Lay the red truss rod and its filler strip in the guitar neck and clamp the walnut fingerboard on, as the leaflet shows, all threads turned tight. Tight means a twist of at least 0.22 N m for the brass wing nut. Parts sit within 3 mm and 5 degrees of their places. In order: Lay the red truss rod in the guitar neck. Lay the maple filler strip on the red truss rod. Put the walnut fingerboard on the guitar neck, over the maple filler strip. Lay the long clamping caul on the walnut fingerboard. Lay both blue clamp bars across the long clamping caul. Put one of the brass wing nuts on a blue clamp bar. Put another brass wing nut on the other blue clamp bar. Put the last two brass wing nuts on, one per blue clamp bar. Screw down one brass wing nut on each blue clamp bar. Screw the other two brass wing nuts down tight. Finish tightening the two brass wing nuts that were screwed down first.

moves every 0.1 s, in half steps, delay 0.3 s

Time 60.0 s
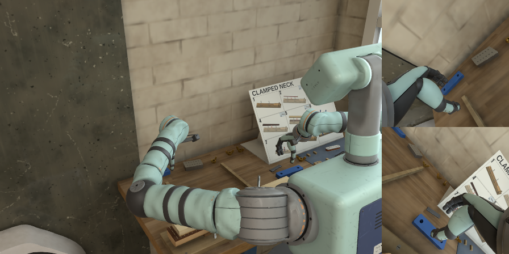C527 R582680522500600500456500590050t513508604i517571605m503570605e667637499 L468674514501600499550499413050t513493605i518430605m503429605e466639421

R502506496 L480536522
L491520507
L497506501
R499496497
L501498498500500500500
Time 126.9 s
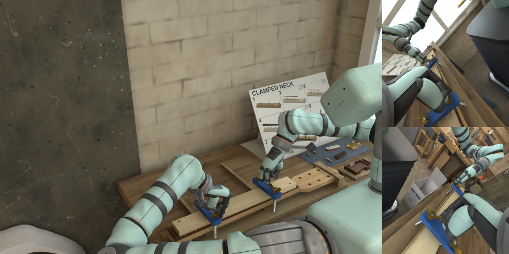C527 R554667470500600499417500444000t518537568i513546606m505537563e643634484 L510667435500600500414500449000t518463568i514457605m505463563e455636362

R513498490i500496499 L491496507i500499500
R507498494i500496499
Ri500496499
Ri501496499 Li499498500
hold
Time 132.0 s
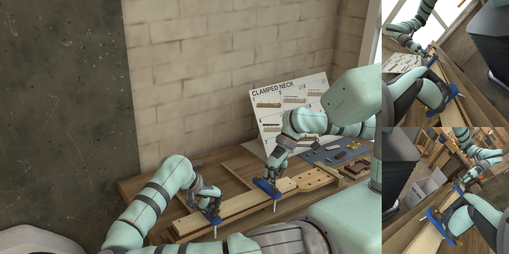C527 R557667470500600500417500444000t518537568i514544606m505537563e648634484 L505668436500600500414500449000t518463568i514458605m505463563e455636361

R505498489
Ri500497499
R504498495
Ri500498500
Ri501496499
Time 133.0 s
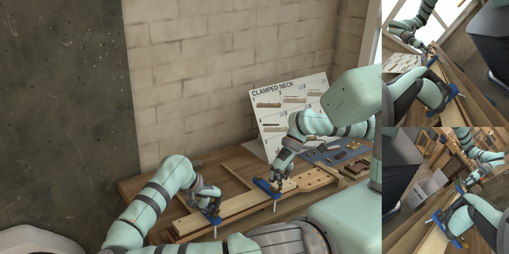C527 R560667467500600500417500444000t518537568i515539604m505537563e649634483 L505668436500600500414500449000t518463568i514458605m505463563e455636361

Ri499501500
hold
Li499493501
hold
Ri500501500
hold
hold
R502498501i500501500
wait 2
Ri500501500
hold
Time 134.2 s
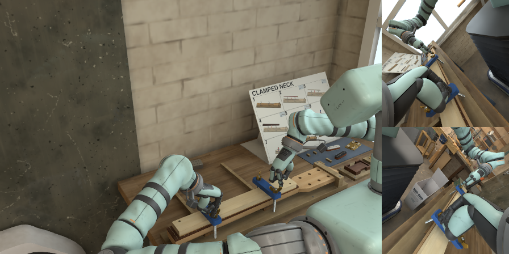C527 R560667467500600500417500444000t518537568i515537603m505537563e649634483 L505668436500600500414500449000t518463568i514458605m505463563e455636361

R502498494 L497496501i498492501
R504498486 L491494507
R501498481 L490494518
R496500479 L494496530i499494501
R491500479i499502501 L506498533i499494501
R485498483i499503501 L521496528
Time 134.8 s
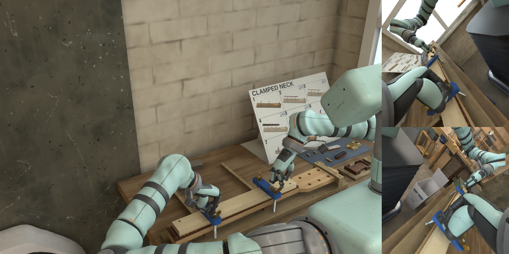C527 R560667465500600500417500444000t518536568i515536603m505537563e649634483 L504667438500600500414500450000t518463568i514457605m505463563e455636362

R483498489i499504502 L532496516
R483498495 L536498502
R482496501i499506502 L531498487
R482496506i498509503 L524498473i499495500
R485498509i498511504 L512498466i500501500
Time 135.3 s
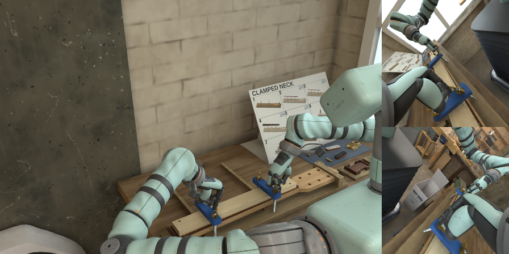C527 R556668462500600500417500444000t518536568i516534602m505537563e645635484 L509667444500600500414500449000t518463568i514456606m505463563e456638370

R489498511i497513504 L497498464i500503499
R490496509i497514505 L484500470i501504499
R490498509i497513504 L472500478
R490498509i497515505 L465500490
R490498509i497516505 L462500502
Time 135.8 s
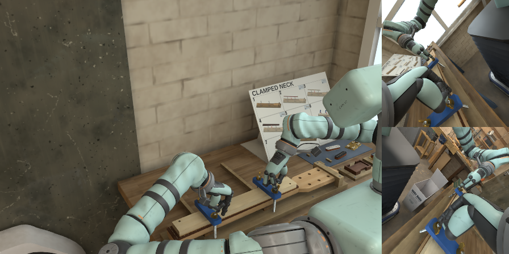C527 R554667463500600499417500444000t518537568i515534602m505537563e642635484 L511667435500600501414500449000t518463568i514458605m505463563e455636364

L468500515
Ri497516505 L478500528
Ri497517505 L491500533
Ri497518505 L501500533
L510498528
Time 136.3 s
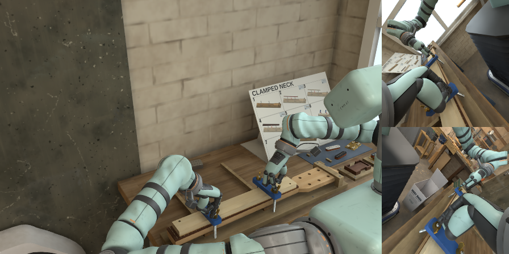C527 R554667463500600499417500444000t518537568i516534602m505537563e642635485 L504667437500600500414500449000t518463568i515461604m505463563e455636362

Ri496519505 L515498521i499497501
Ri496520505 L518500514
Ri496521505 L519500506
Ri496522505 L519500497i498494502
Ri496523505 L517500490i498494502
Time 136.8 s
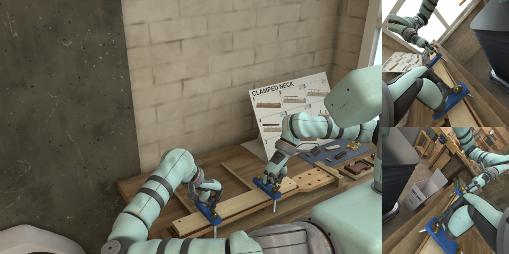C527 R554667463500600499417500444000t518537568i516534602m505537563e642635485 L507667443500600500414500449000t518463568i515464603m505463563e456637369

Ri495523505 L512500488
Ri495524505 L505498489
Ri495525505 L499498491
Ri495526505 L499500493
Ri495527505
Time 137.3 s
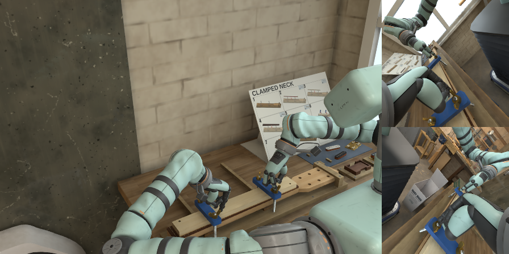C527 R554667463500600499417500444000t518537568i515535603m505537563e642635485 L512667441500600500414500449000t518463568i514456606m505463563e456637369

Ri495528505
Ri495529505 Li500502499
Li500503499
Li500502499
Li500503499
hold
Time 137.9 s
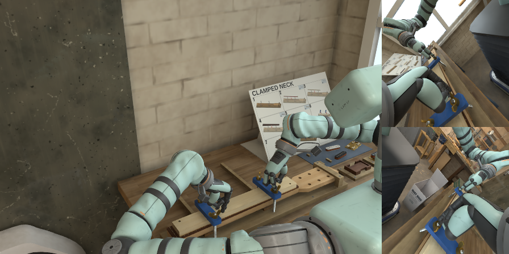C527 R554667463500600499417500444000t518537568i515536603m505537563e642635485 L512667440500600500414500449000t518463568i514456606m505463563e456637368

Ri494529505 L489500500i500504499
L487502501
hold
Li501506498
Li501507498
Ri495528504
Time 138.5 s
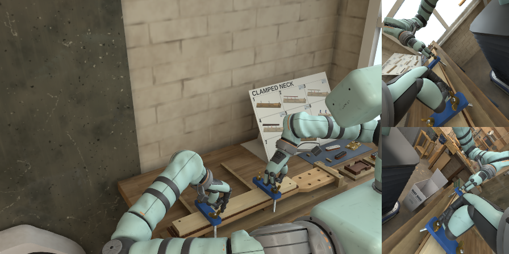C527 R555667463500600499417500444000t518537568i515537603m505537563e642635485 L512667441500600500414500449000t518463568i514456606m505463563e456637368

Ri495527504
R494492504 L492486499i501509497
R504484500i495526504 L493466497i501509497
R507476494i495525503 L485470483i502510496
R507474488i496519500 L476488464i501504499e495494465
R512480488i499500500 L482494464i500498501e498502469
R510488491i502487498 L496494479i499497501e498496484
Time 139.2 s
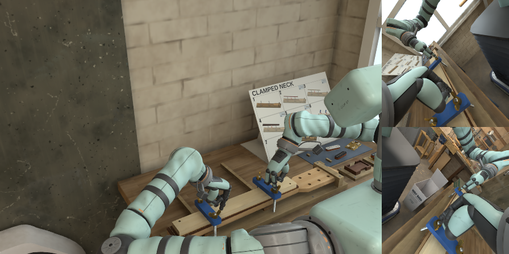C527 R555666463500600499417500444000t518537568i513549607m505537563e644634485 L511664441500600500414500449000t518463568i515460604m505463563e455635368

Ri502483498 Li499497501
Ri502487498 L502498501i499497501
Ri501493499 Li500498501
Ri501494499
R502496496
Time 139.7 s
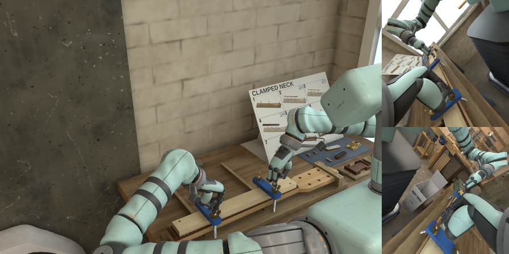C527 R557662462500600500417500444000t518537568i513548607m505537563e646631485 L507663435500600500414500449000t518463568i515462604m505463563e454633362

hold
hold
L507496499
R502496496 L510496498
R502496496
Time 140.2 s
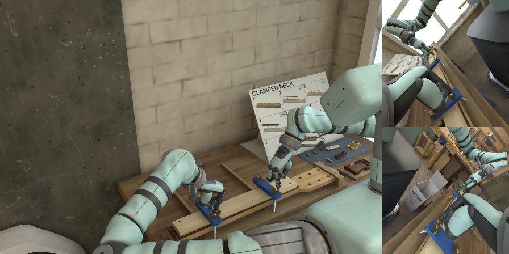C527 R557662462500600500417500444000t518537567i515539604m505537563e646631485 L507663435500600500414500449000t518463568i515460605m505463563e454633362

hold
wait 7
R502498501
hold
R501498498
hold
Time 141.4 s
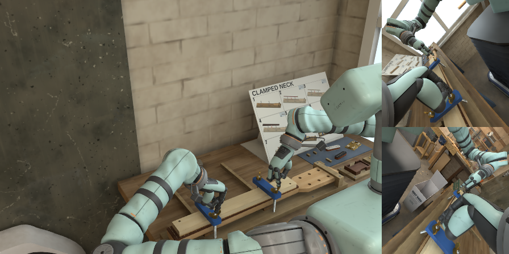C527 R557662461500600500417500444000t518537567i515539604m505537563e646631485 L508663435500600500414500449000t518463568i515460605m505463563e454633362

hold
L503512499
L501526498
L494520498
L490508498
L483502504
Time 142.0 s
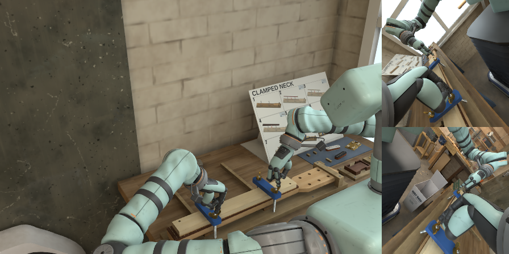C527 R557662462500600500417500444000t518537568i515539604m505537563e645631485 L508664435500600500414500449000t518463568i515460605m505463563e454634362

L480498511
L486498518
L494498524
L503498525
R502502501 L509498525i499498501
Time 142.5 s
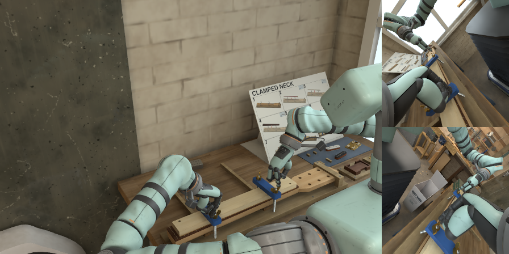C527 R557662462500600500417500444000t518537568i515539604m505537563e645631485 L504667436500600500414500449000t518463568i515460605m505463563e455636361

R503516499 L515498521
R501528498 L522498516
R496520498 L525496508i499497501
R493508497 L526496500
R489502500 L525496493i499496501
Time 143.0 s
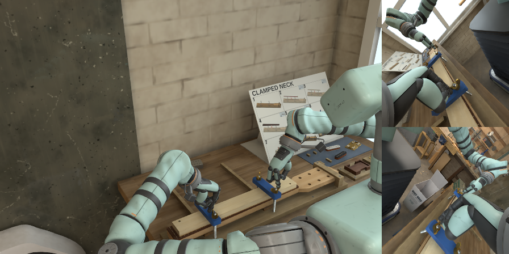C527 R557664461500600500417500444000t518537567i515539604m505537563e646633484 L505668442500600500414500449000t518463568i515463604m505463563e456637367

R487498505 L521496487
R491496507 L517496485
R496496505 L514496486i499496501
R500496506i499502501 L512498488i499495502
R499496508 L512498488
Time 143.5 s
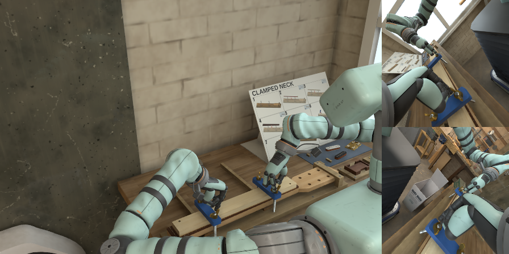C527 R553668462500600499417500444000t518537567i515538604m505537563e642635485 L510667443500600500414500449000t518463568i515462604m505463563e456637369

Li499495502
Ri499503501
Ri499504501 Li499496501
Li499497501
L512494492
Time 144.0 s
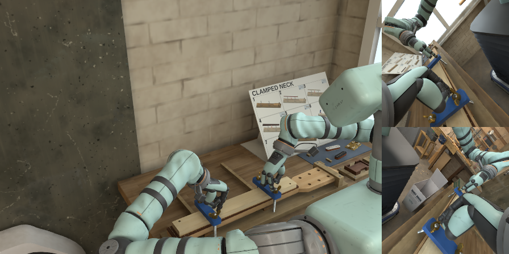C527 R552668463500600499417500444000t518537568i515538604m505537563e642635485 L510667442500600501414500449000t518463568i514460605m505463563e456637368

Ri499503501 L504476502498498499500
R501492507i499504502 L492460514500492500500
R499474513502502501500i499504502 L470468535500480500500
R496460526502504501500i499503501 L452490554500470500500i500502499
R486470559500506500500i499502500 L442498561500466500500i500503499
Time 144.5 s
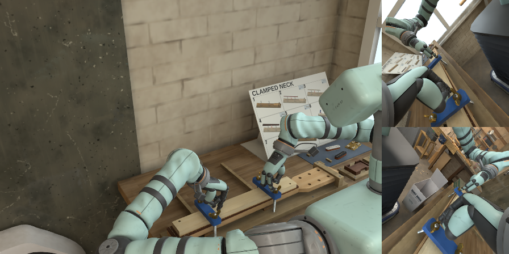C527 R553668463500600499417500444000t518537568i515539604m505537563e642635485 L510666442500600500414500448000t518463568i514457606m505463563e456636369

R480492578500508500500i500499500 L445500555500466500500
R487514564502508501500i500499500 L462516538502474501500i500501500
R494528534502506501500i500499500 L480530522501484503500
R496522509 L496522514501492503500
R493508497i500499500 L507508509
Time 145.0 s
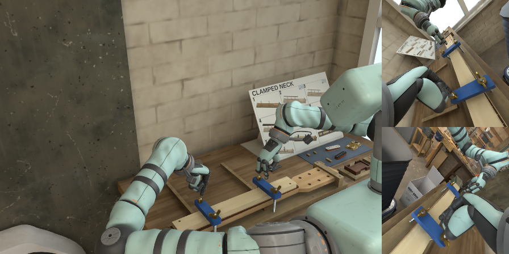C527 R549663477500600499415500448000t518537568i514541605m505537563e639632485 L496663456501600499432500426000t518463568i514459605m505463563e456634373

R485502494 L515502511
R480500496 L520500510
R481498503 L519498501
R484496508i500502501 L522496494
R490496509i499505502 L518496492
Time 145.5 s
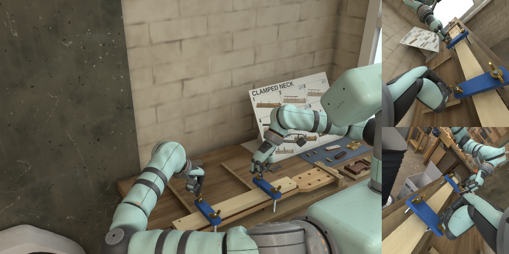C527 R547667479500600500414500449000t518537568i515538604m505537563e637634485 L496667460500600500436500423000t518463568i514460605m505463563e458636376

R494496508i499507502 L514496493i499496501
R496496509i498508503 L514496493
R496496509i498509503 L514498493
R497496507i498509503 L513498495i499496501
R498496506i498507502 Li500497501
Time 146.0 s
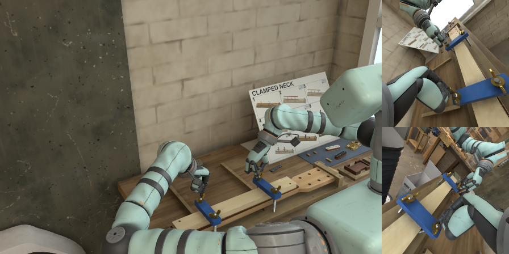C527 R543668481500600500414500450000t518537568i515536603m505537563e633635485 L499667460499600500436500423000t518463568i515461604m505463563e458636376

Ri498507502 L510496496
Li499496501
R502496505i498507502
hold
Ri499506502
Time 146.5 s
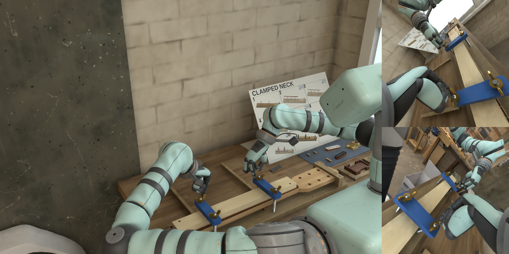C527 R542668481500600500414500450000t518537568i515539604m505537563e633634485 L500667460499600500436500423000t518463568i514460605m505463563e458636376

Ri498507502 L509498495
L511498494
R501498507i499504501 L512498492
R502496505i500498499 L513496490
R504494500i501494499 L512496488
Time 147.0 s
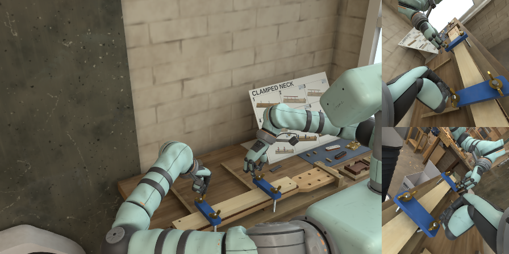C527 R542668482500600500414500450000t518537568i514545606m505537563e632634485 L500667459499600500436500423000t518463568i514459605m505463563e458636376

Ri500497499
Ri501497499
Ri501497499 Li500499500
Ri501496499 Li500501500
Ri500495499 L511496494
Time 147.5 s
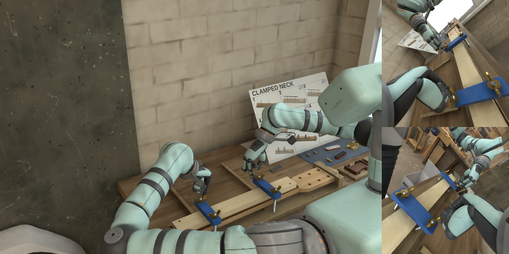C527 R542668483500600500414500450000t518537568i514545606m505537563e632634485 L500667459500600500437500423000t518463568i514457605m505463563e457636375

R498494495 L507494499
R490490492 L502490505
R494474493500504500500i501494498 L498474504500506500500i500502499
R502462494500510500500i500498499 L497462501500510500500
R509472495500520500500i500501500 L497474501500520500500i500502499
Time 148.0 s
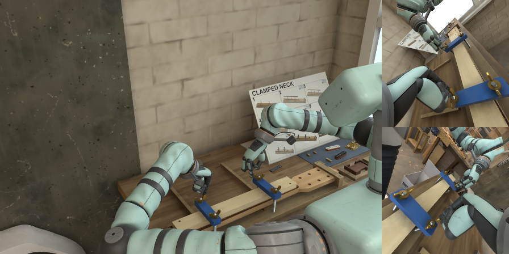C527 R541667482500600500414500449000t518537568i514541605m505537563e632634485 L501667459500600500436500423000t518463568i514457605m505463563e458636376

R514490493500528500500i500501500 L495490502500528500500
R516496492499532502500i499503501 L495496502500532500500i500502500
R516498492499532502500i499504501 L495496502500532500500
R517498490500532500500i500501501 L495496502500532500500i500501500
R516500492500532500500i500501500 L496500500500532500500i500499500
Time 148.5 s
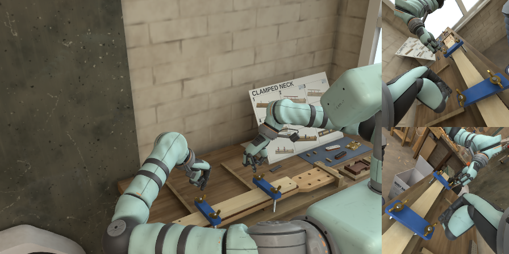C527 R543662481500600500405500469000t518537568i515538604m505537563e636630486 L499662460500600500422500438000t518463568i515460604m505463563e459634380

R511514494500522500500 L496516500500522500500
R507530494500512500500 L500530500500512500500
R499524497i500501501 L504524500
R490510502 L512510498
R486502507 L518502492
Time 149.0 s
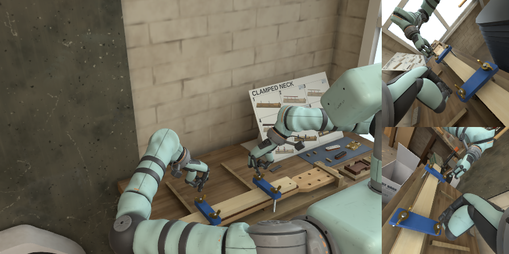C527 R546665479500600500400500491000t518537568i515539604m505537563e641629486 L498665461500600500409500458000t518463568i515462604m505463563e460635384

R487498510500500500500 L520498489
R492496508 L513498490
R497498507 L506498490i500499501
R501498509 L507496488
R502496510 L509496489i500498501
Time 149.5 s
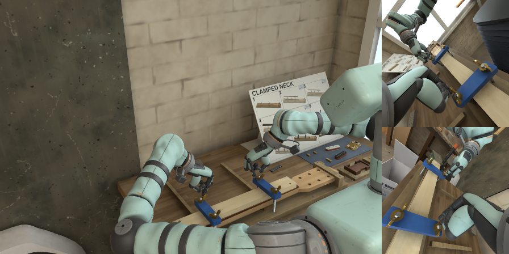C527 R543668481500600500400500492000t518537568i515539604m505537563e639631486 L501668460500600500409500458000t518463568i515462604m505463563e461638384

L508498490
R504496506i499503501 L508498490
hold
R504496506
Ri498504501
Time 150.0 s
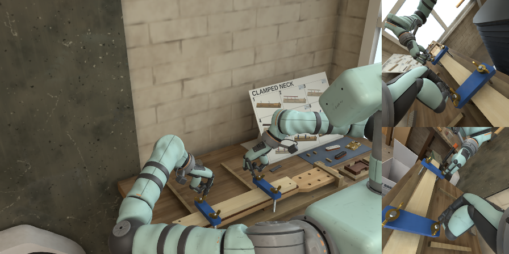C527 R542668482500600500400500492000t518537568i515538604m505537563e638631486 L501667459500600500409500458000t518463568i514459605m505463563e460638383

hold
Ri498505502
hold
L508498492i500501500
R504496506i498505501 L508498490
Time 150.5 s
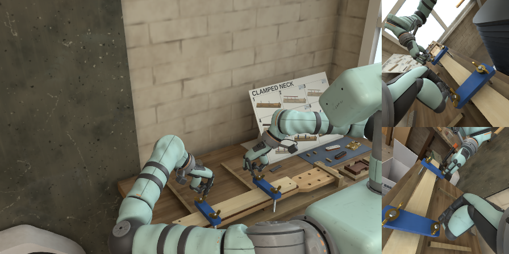C527 R542668482500600500400500492000t518537568i515538604m505537563e638631486 L501667459500600500409500458000t518463568i514459605m505463563e460638383

L509498489
L509498489
hold
Ri498506502 L508498490
Li500502499
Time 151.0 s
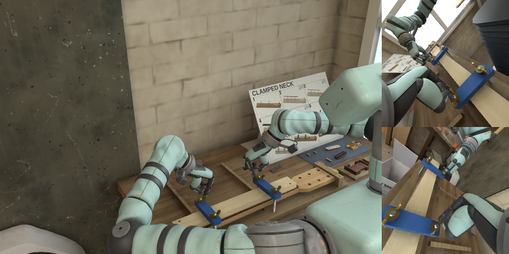C527 R542668482500600499400500492000t518537568i515538604m505537563e638631486 L501667458500600500409500458000t518463568i514459605m505463563e460638382

hold
Ri498507502 L508498490
Ri498507502 L507498488i500501500
Li500501500
Ri498507502 L507498488
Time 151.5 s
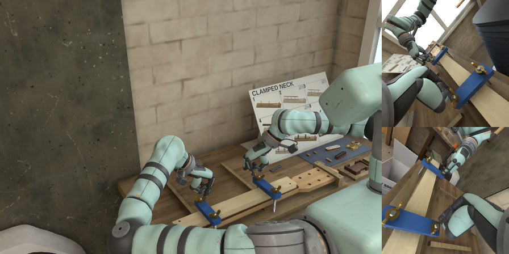C527 R542668482500600499400500492000t518537568i515539604m505537563e639631486 L501667458500600500409500458000t518463568i514458605m505463563e460638382

L507498488i501505498
Ri498507502 Li501506498
hold
Ri498508502 Li501505498
Li501506498
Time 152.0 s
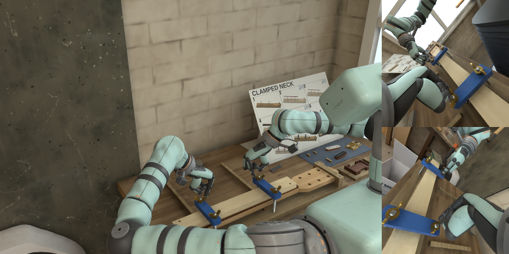C527 R542668483500600499400500492000t518537568i515540604m505537563e639631486 L501667457500600500409500458000t518463568i514456606m505463563e460638381

R503496503
R500494500 L507496499i501507498
R498490495 L507492505
R498474495 L505474504500502500500i501508497
R503456497i499503501 L501456498i501507497
R526444500i500497499 L487444479i501503499
R551438502i501495499 L472438462i500498501
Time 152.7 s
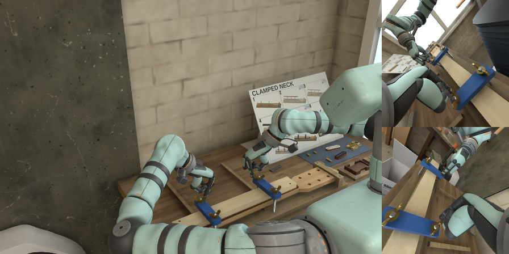C527 R542665482500600500400500492000t518537568i514545606m505537563e638630486 L502665459500600500409500459000t518463568i515462604m505463563e460637383

R575444501 L459444446
R590454503 L450454434i499497501
R592460503 L447458430
R585464505 L451462436
R568472504 L462472450
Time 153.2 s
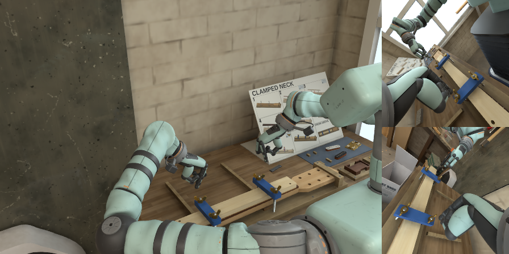C527 R557651483499600500400499493000t518537567i515540604m505537563e652620484 L493651447500600501409500459000t518463568i515462604m505463563e455627372

R547480502 L473480465
R525488502 L484488480
R513494501 L492494492
hold
hold
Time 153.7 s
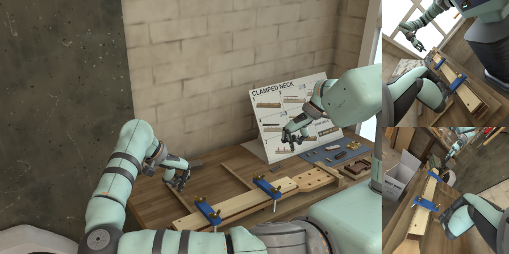C527 R573644484499600500400499492000t518537567i515539604m505537563e667615478 L484644435500600500409500459000t518463568i515461604m505463563e453621359

hold
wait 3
Lt500500502i499496501
Lt499501514i499484504m500500509
Lt497516532i500467504m499492527
Lt496539534i502461501m498467539
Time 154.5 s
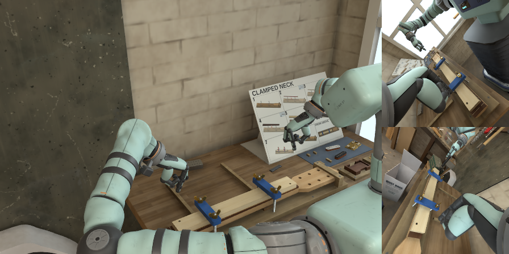C527 R573644484500600500400500492000t518537567i515539604m505537563e667615478 L483644435500600500409500459000t518463568i515461604m505463563e453621359

Lt496543522i503468498m499450532
Lt498533506i504478496m500455516
Lt499517498m500477502
Li501493498m500490499
hold
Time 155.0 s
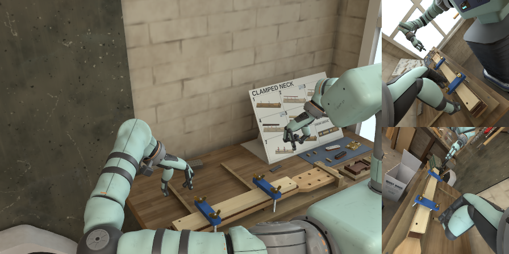C527 R573644484500600500400500492000t518537567i515539604m505537563e667615478 L483644435500600500409500459063t513499605i516421607m503427605e453621359

hold
Lt500501500
hold
Rt500501505i499507502m500500502
Rt498495522i498522504m499503517
Rt496476535i500536502m498521535
Rt495455530i502539499m498542538
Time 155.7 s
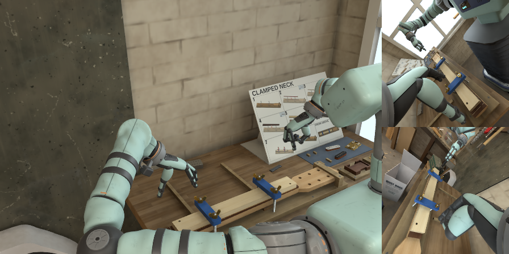C527 R573644484500600500400500492000t518537568i515540605m505537563e667615478 L483644435500600500409500459081t513511603i518411604m503410605e453621359

Rt497460516i504528497m499549525
Rt499473501i504519496m500531508
Rt500489497m500517500
hold
hold
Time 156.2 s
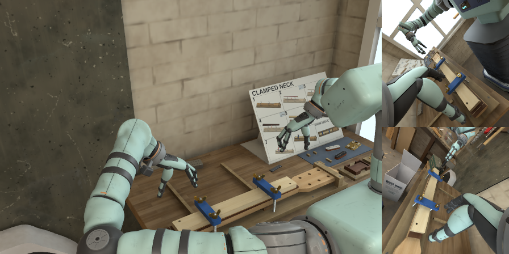C527 R573644484500600500400500492075t513495605i517583606m503583606e667615478 L483644435500600500409500459081t513511603i518411604m503410605e453621359

hold
hold
hold
hold
hold
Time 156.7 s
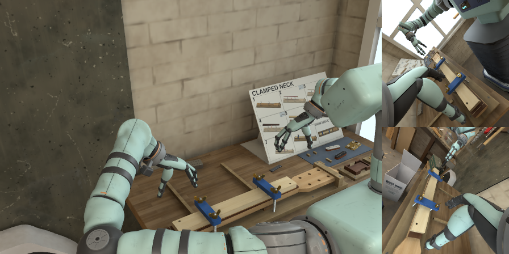C527 R573644484500600500400500492081t513490603i518587605m503589605e667615478 L483644435500600500409500459081t513511603i518411604m503410605e453621359

hold
hold
hold
hold
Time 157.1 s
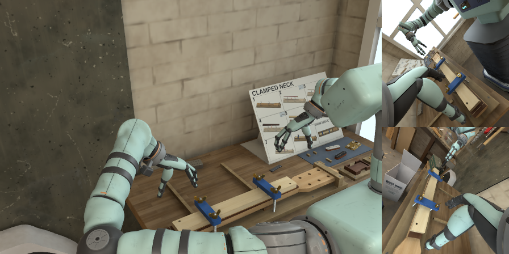C527 R573644484500600500400500492081t513490603i518587605m503589605e667615478 L483644435500600500409500459081t513511603i518411604m503410605e453621359

hold
hold
hold
hold
hold
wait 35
done
